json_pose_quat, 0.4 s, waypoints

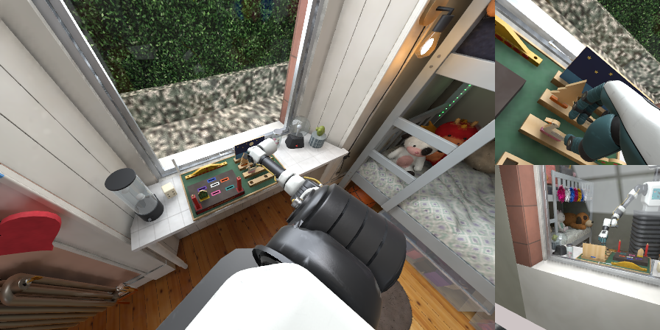R 457 -550 839, 0 0 -100, 94 -35 0, 21, tips 15 29 125, 23 65 126, 6 65 125, -10 40 66, -21 39 60. Base. Head -47 49. Camera 45 -64 1549, 45 -48 -76, -73 -68 0
{"arm": {"position": [0.457, -0.550, 0.839], "rotation": [0.000, -0.821, -0.572, -0.002], "gripper": 0.021, "thumb": [0.015, 0.029, 0.125], "index": [0.023, 0.065, 0.126], "middle": [0.006, 0.065, 0.125], "ring": [-0.010, 0.040, 0.066], "little": [-0.021, 0.039, 0.060]}, "base": [0.000, 0.000, 0.000], "head": [-0.822, 0.852]}

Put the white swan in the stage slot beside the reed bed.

{"arm": {"position": [0.457, -0.549, 0.831], "rotation": [-0.001, -0.821, -0.571, -0.002], "gripper": 0.014, "thumb": [0.015, 0.035, 0.125], "index": [0.023, 0.060, 0.126], "middle": [0.006, 0.060, 0.125], "little": [-0.022, 0.039, 0.059]}, "head": [-0.820, 0.852]}
